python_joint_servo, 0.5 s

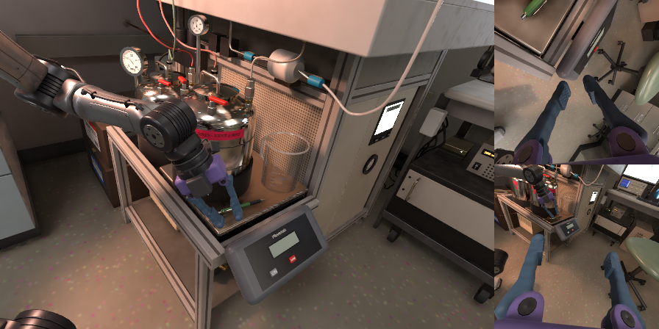R joints 13 28 -14 106 -85 63 -59, 479 -117 732, 25 94 -23, 97 -26 -1, 100. L joints -3 45 -12 114 30 -68 -53, 463 363 575, 53 -1 -85, 84 17 52, 24. Torso joints 31. Camera 499 -32 958, -2 84 -54, 99 10 11
right.servo_j([0.231, 0.495, -0.243, 1.846, -1.484, 1.097, -1.021])
right.gripper.move(0.100)
left.servo_j([-0.047, 0.788, -0.210, 1.995, 0.526, -1.179, -0.927])
left.gripper.move(0.024)
torso.move(0.031)

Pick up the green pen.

left.servo_j([0.231, 0.899, -0.551, 1.800, 0.339, -1.295, -1.431])
